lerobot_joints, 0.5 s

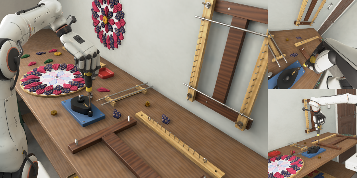R joints -47 1 91 -80 124 68, 461 224 1043, 5 -1 -100, 42 -91 3, 12, tips 24 43 176, 22 89 178, 9 64 89, -14 62 79, -31 59 72. Torso joints 335. Base. Camera -7 -596 1524, 58 64 -50, 76 -64 5
{"j1.pos": -47.2, "j2.pos": 1.3, "j3.pos": 91.2, "j4.pos": -80.0, "j5.pos": 124.1, "j6.pos": 67.5, "grip.pos": 9, "thumb_x.pos": 24.1, "thumb_y.pos": 42.8, "thumb_z.pos": 176.5, "index_x.pos": 22.0, "index_y.pos": 88.9, "index_z.pos": 178.1, "middle_x.pos": 8.8, "middle_y.pos": 64.3, "middle_z.pos": 88.6, "ring_x.pos": -14.0, "ring_y.pos": 61.6, "ring_z.pos": 79.4, "little_x.pos": -31.2, "little_y.pos": 59.3, "little_z.pos": 72.4, "t1.pos": 335.4, "forward.pos": 0.0, "left.pos": 0.0, "turn_left.pos": 0.0}

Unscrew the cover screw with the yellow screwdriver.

{"j1.pos": -45.6, "j2.pos": 8.9, "j3.pos": 83.1, "j4.pos": -88.1, "j5.pos": 142.0, "j6.pos": 67.6, "grip.pos": 0, "thumb_x.pos": 26.0, "thumb_y.pos": 79.1, "thumb_z.pos": 163.3, "index_x.pos": 28.6, "index_y.pos": 53.0, "index_z.pos": 163.2, "middle_x.pos": 9.2, "middle_y.pos": 63.9, "middle_z.pos": 89.1, "ring_x.pos": -14.3, "ring_y.pos": 61.4, "ring_z.pos": 79.8, "little_x.pos": -30.1, "little_y.pos": 58.6, "little_z.pos": 73.0, "t1.pos": 335.4, "forward.pos": 0.0, "left.pos": 0.2, "turn_left.pos": 0.0}
